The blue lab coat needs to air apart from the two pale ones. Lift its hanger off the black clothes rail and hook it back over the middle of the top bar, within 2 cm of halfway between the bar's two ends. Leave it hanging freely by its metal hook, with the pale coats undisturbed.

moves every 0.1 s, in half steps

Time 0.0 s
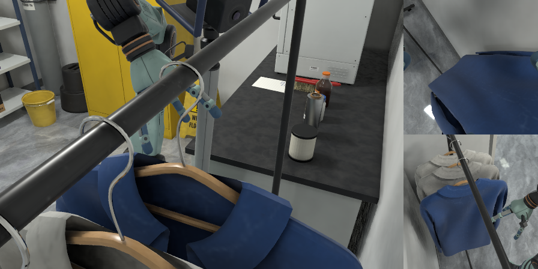C533 R491589397547583471499468405142t500418647i571541647m429541647e468578490

hold
R500496500
R500484500e498486500
R500470500e494470502
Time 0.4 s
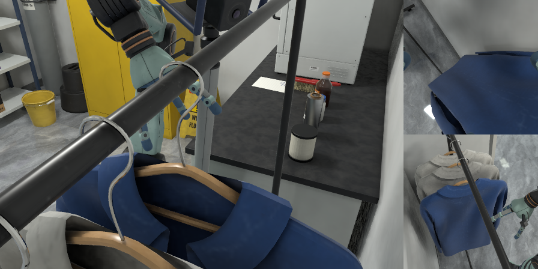C533 R491586397547583471499468405142t500418647i571541647m429541647e468577490

R500458498e494460500
R500450498e494458496
R500450500e494458496
R500456500e494460500
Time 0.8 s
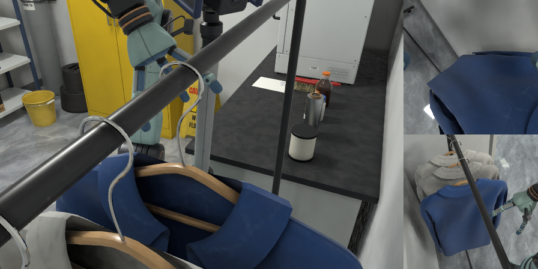C533 R491575397547583471499468405142t500418647i571541647m429541647e467568489

R500460500e494462502
R500458500e494460502
R500460500498500500500e492460504
R500458500e490460503
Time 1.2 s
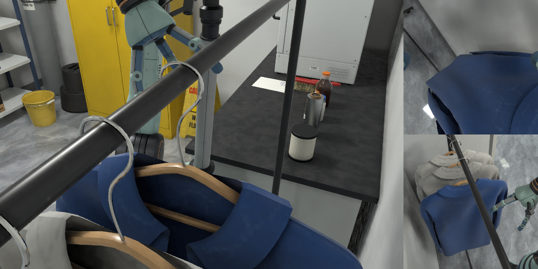C533 R491566397547583471499467406142t500418647i571541647m429541647e465559490

R500458500e490460501
R500462500e488458499
R502474498502500500500e484462503
R500484500e486470503
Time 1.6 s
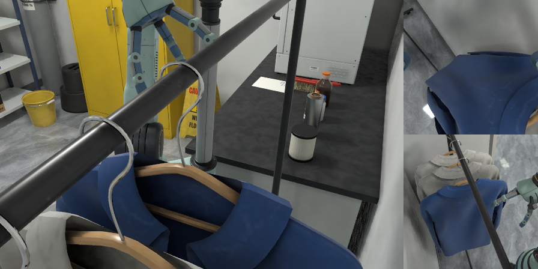C533 R491559397548583471499468405142t500418647i571541647m429541647e463550490

hold
R500502502
hold
hold
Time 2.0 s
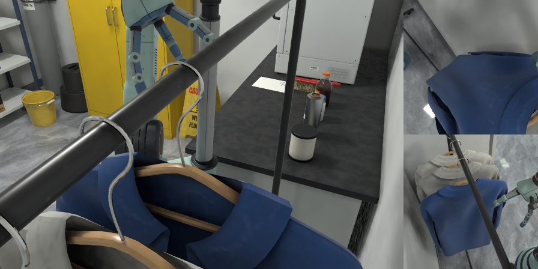C533 R491559398547583471499468405142t500418647i571541647m429541647e462549491

hold
R499498484498496500500t500505500i496498500m504498500
R495496474494490498500t500511500i491495500m509495500
R488496459488486495500t500508501i496498501m504498501
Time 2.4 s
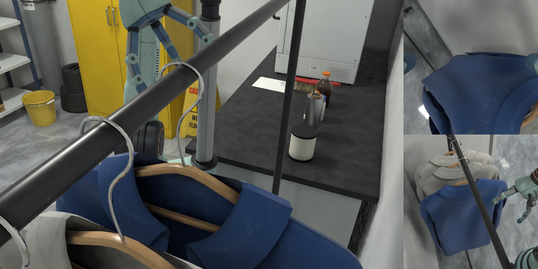C533 R491558393550582471503465406132t500426647i564537647m436537647e464548488

R483494445482482493500t500506502i491495503m509495503
R479492437480480491500t500500499i497498499m503498499
R477490435480480491500t500507499i493496499m507496499
R475490437481478489500t500507499i495497498m505497498
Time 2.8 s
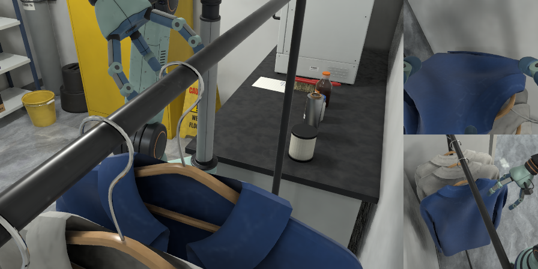C533 R486556379560574469515451414118t500432647i558533647m442533647e471545477

R475490437481478489500t500509500i492495499m508495499
R475490437480478491500t500507499i491495499m509495499
R477490439480478491500t500507500i490494500m510494500
R475492441481478489500t500506500i489494500m511494500
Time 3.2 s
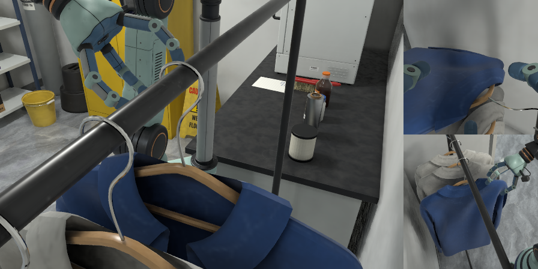C533 R481554366570565470525438425095t500442647i547527647m453527647e469541462

R475494443481480489500t500507500i490494500m510494500
R478496455484484493500t500507500i496498500m504498500
R484496469488490495500t500508500i497498500m503498500
R493498484492494496500t500508500
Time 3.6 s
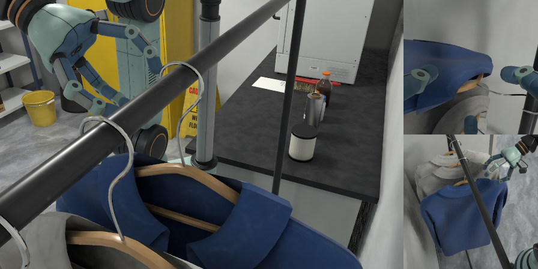C533 R477553357577558472530430435079t500451647i540523647m460523647e465540450

R498500496t500504500i489494499m511494499
Rt500503500i499499500m501500500
Ri501501500
R502502498
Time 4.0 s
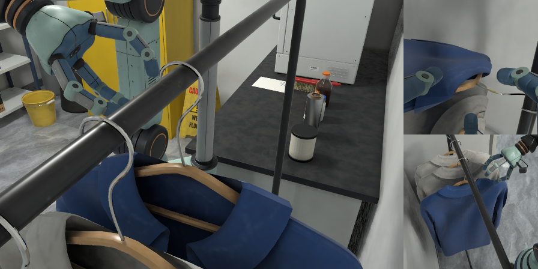C533 R477553357577557472529429436072t500455647i537522646m462522647e465540449

R509518482500502502500m498501500
R518538465
R532552458
R542560458
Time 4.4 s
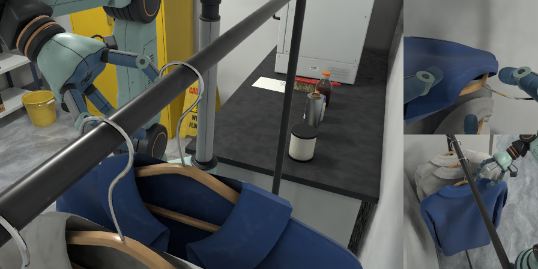C533 R483562349577558472530429436073t500455647i538522646m461523647e463540448

R550562467
R551554475
R547544480
R537532484t500505500i496497500m504497500
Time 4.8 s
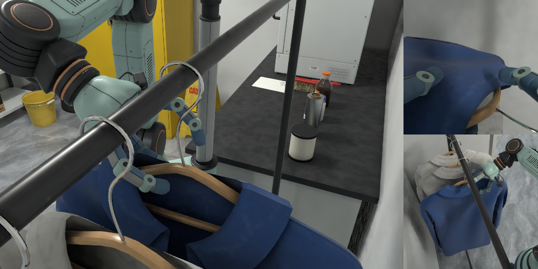C533 R493573344577558472530429436073t500455647i538522646m461523647e462540446

R523520489
R514512493t500505500i496497500m504497500
R508504496t500505500i496498500m504498500
Rt500505500i496498500m504498500
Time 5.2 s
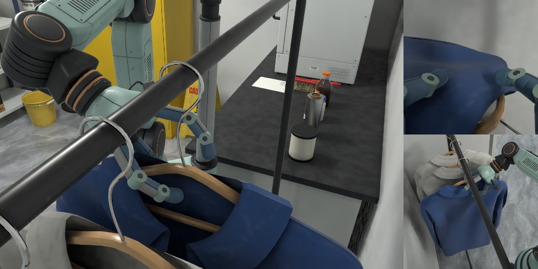C533 R496575342577558471529429436061t500462647i533519646m466519647e461540445

Rt500506500i496498500m504498500
Rt500506500i496498500m504498500
Rt500506500i496498500m504498500
Rt500506500i496498500m504498500
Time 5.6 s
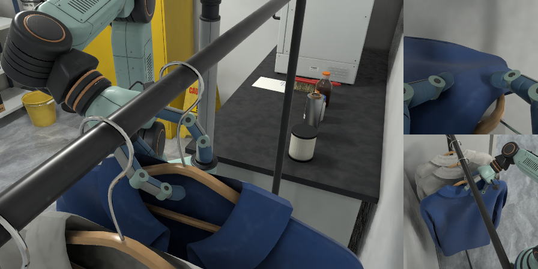C533 R496575342577558471529429436049t500470647i529517646m471517647e462540446

Rt500506500i496498500m504497500
Rt500506500i496498500m504497500
Rt500506500i496498500m500500499
Rt500506500i496498500m499501500
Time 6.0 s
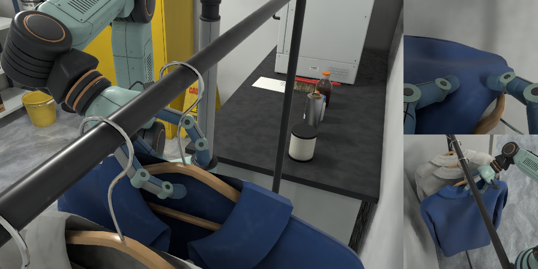C533 R496575342577558471529429436039t500477647i524514646m473516646e462540446

Rt500506500i496497500
Rt500506499i496497500
Rt500506500i496497500
Rt500506500i496498500
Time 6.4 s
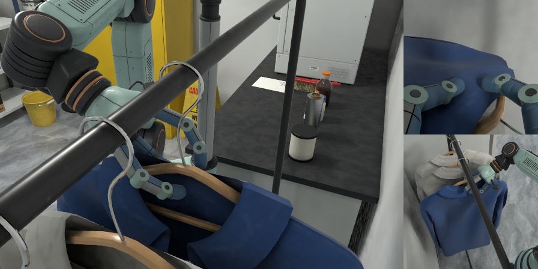C533 R496575342577558471529429436032t500484647i520511647m472517647e462540446

Rt500505500i496498500
Rt500506500i496498500
Rt500506499i496498500
Rt500506499i496498500
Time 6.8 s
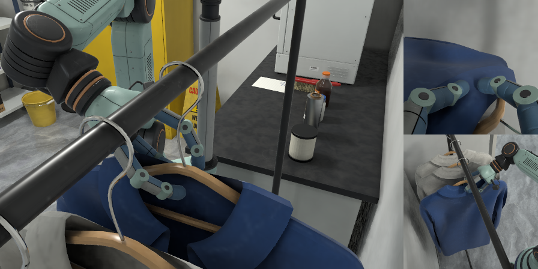C533 R496575342577558471529429436025t500490647i515509647m471517647e462540446

Rt500506499i496497500
Rt500505500i496497500
Ri496497500
Ri495498500
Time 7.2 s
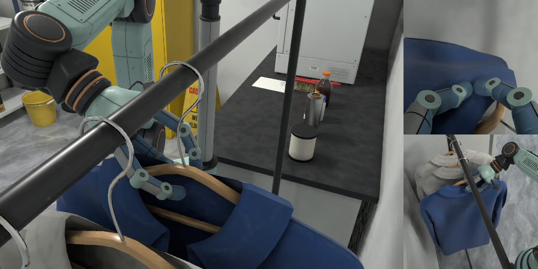C533 R496575342577558471529429436019t500494648i511506647m471518647e462540446

Ri495498500
Ri495497500
Ri495497499
Rt500512493i487492491m515491495
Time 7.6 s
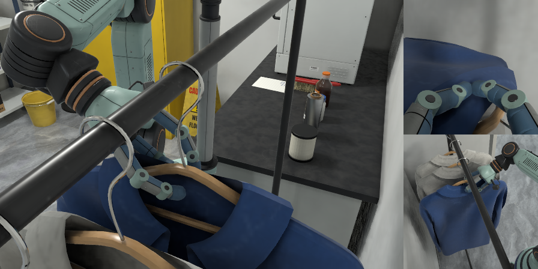C533 R496575342577558471529429436016t500494648i507504648m471517647e462540446

Rt500522485i475486479m528483486
Rt500529479i468481469m536479478
Ri469481470
hold
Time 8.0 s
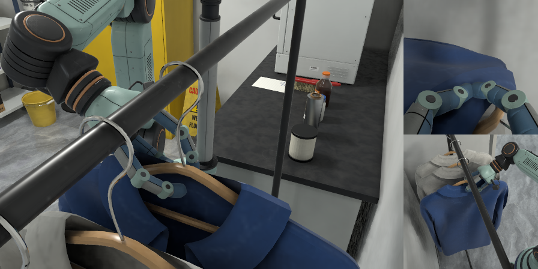C533 R496575342577558471529429436012t500496646i506504646m474516646e461540445

hold
R500496500
R500490500
R502484500
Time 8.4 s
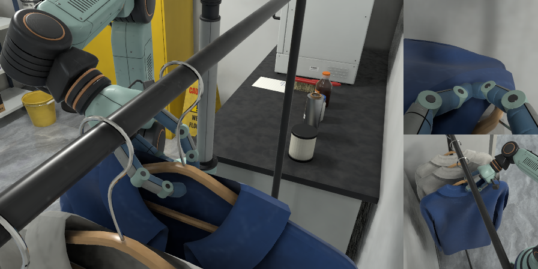C533 R496574342577558472529429436011t500496646i505504646m474515646e461540445

R502480500
R500486500
R498492500
hold
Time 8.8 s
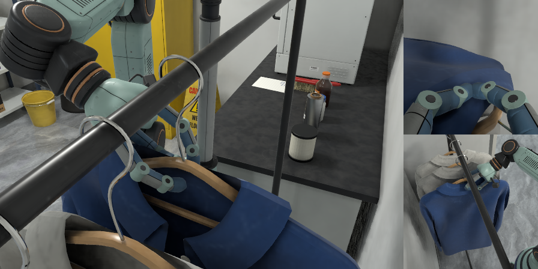C533 R496572342577558472529429436011t500496646i505504646m473514646e461540445

R500496502
R500496502
hold
R502492500
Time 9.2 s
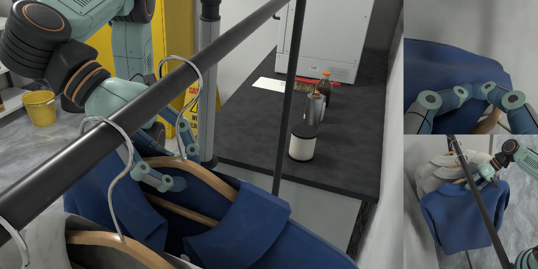C533 R496571342577558472529429436011t500496646i505505646m473513646e461540445

R506482500
R512474501
R520472501
R526474505
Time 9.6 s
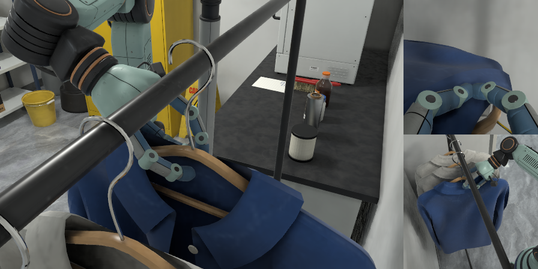C533 R500567342576558472529430435011t500496646i505505646m473513646e461540445

R531478512
R537484522
R542490532
R542494546
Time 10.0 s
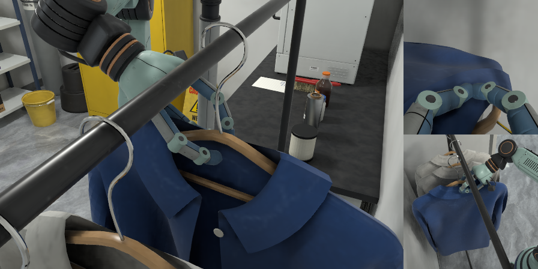C533 R509564347576558471529429435011t500496646i505505646m473513646e461540450

R537496560
R531496568
R528498572
R528498570
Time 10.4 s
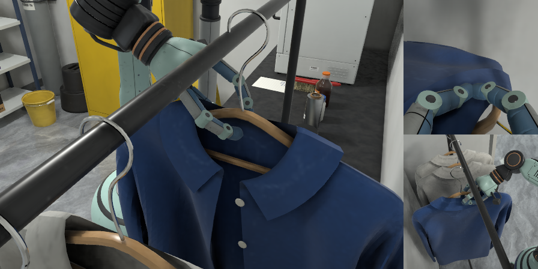C533 R516564362577557471529429436011t500496646i505505646m472513646e459541464

R529496568
R523496565
R507498560
R493502552
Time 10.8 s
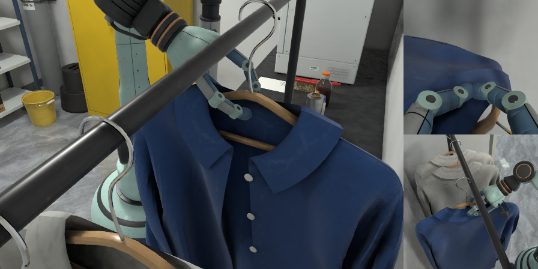C533 R519564376577557471529429436011t500496646i505505646m472513646e454543476

R486508541
R484514529
R485518521
R485522513i471481471
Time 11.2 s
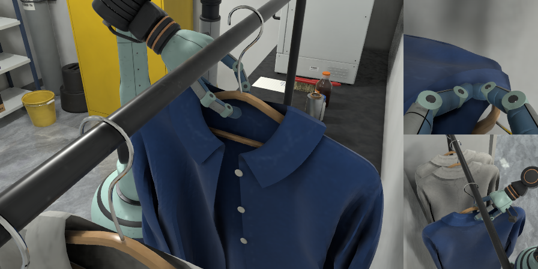C533 R516568382577557471529429436011t500497646i504505646m472512646e454546483

R487524509
R490520507
R492514506
R494512504
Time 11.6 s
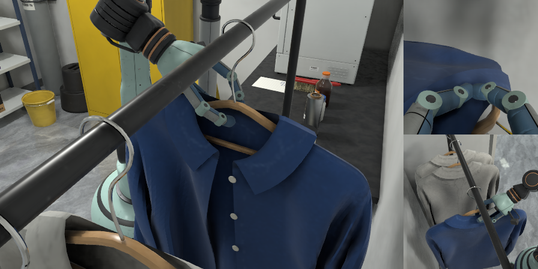C533 R514573383577557471529429436011t500497646i504505646m472512646e455547486

R494510502
R496506502
hold
hold
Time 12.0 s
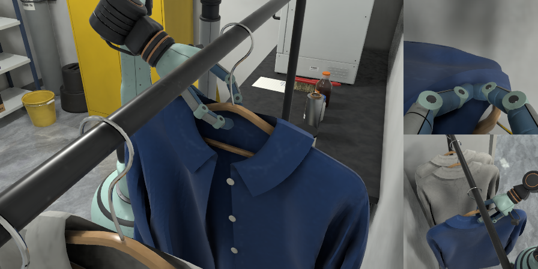C533 R514574383577557471529429436011t500497646i504506646m472513646e456547487

hold
R500504500t500521485i475483476m532485483
Rt500498496i496494492m517493493
R500506500t500473502i523510501m498504500
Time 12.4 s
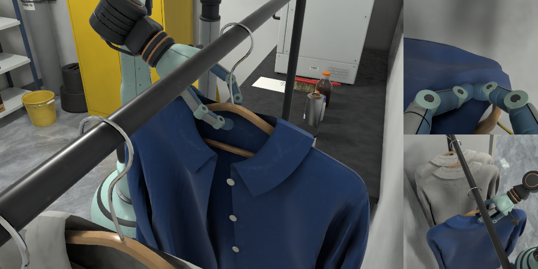C533 R514574383577558471529429436013t500495644i506505644m472513646e456547486

Rt500461502i529514502m491508501
Rt500461502i529516503m489510501
R502500502500500500500t500475499
Rt500493499m497502500
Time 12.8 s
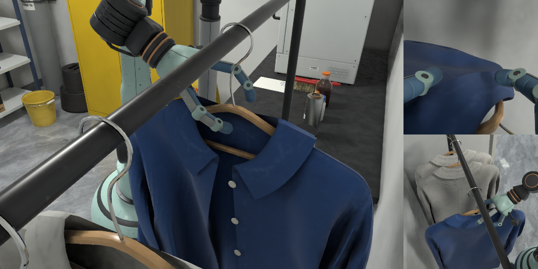C533 R514575383576558472530429436072t500453646i535521647m462522647e456547486

R500496500t500502500
R498492500m501499500
R494486502
R484472507
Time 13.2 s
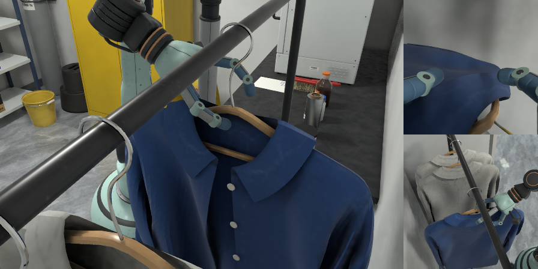C533 R513572384576558472529429436070t500457646i537522646m462522647e456547487

R471458513
R457448520
R445442525
R433442517
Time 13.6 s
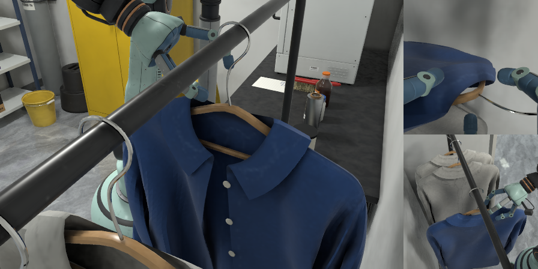C533 R502561388576558471529429436070t500457646i537522646m462522647e467548488

R428448500
R435464479
R446480467
R467490476
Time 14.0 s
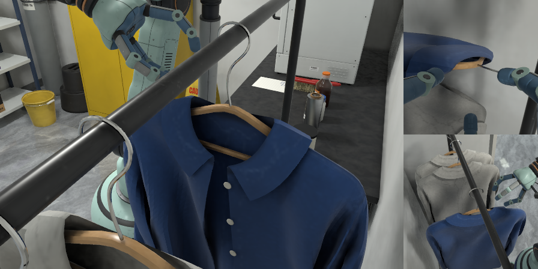C533 R489554384576558471530429436070t500457646i537522646m462522647e478546476

R488496491500500498500
hold
hold
hold
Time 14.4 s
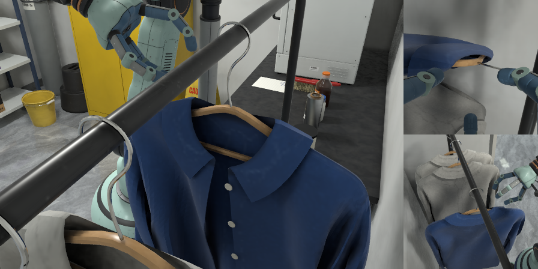C533 R489553384577558471529429436070t500457646i537522646m462522647e478545474

hold
hold
hold
hold
hold
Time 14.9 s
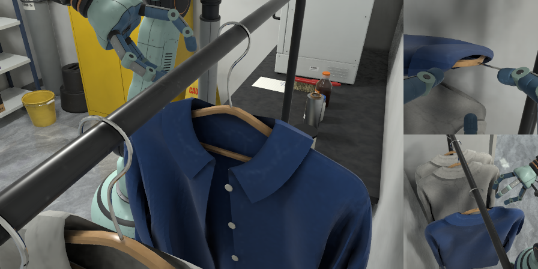C533 R489553384577558471529429436070t500457646i537522646m462522647e478545474

hold
hold
hold
hold
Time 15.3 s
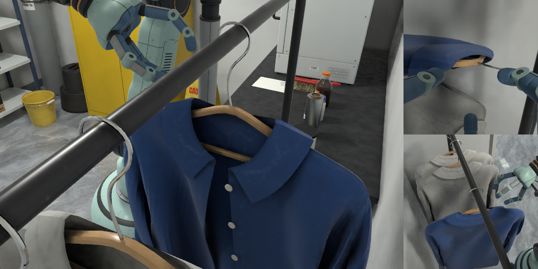C533 R489553384577558471529429436070t500457646i537522646m462522647e478545474

hold
hold
hold
hold
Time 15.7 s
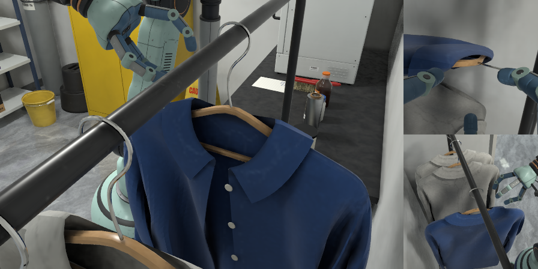C533 R489553384577558471529429436070t500457646i537522646m462522647e478545474

hold
hold
hold
hold
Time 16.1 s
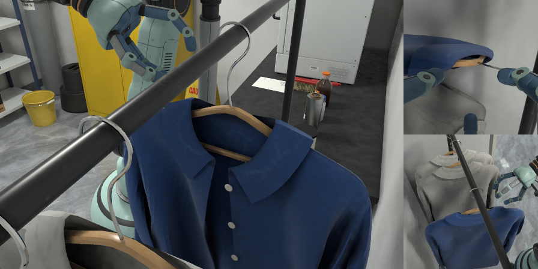C533 R489553384577558471529429436070t500457646i537522646m462522647e478545474

done
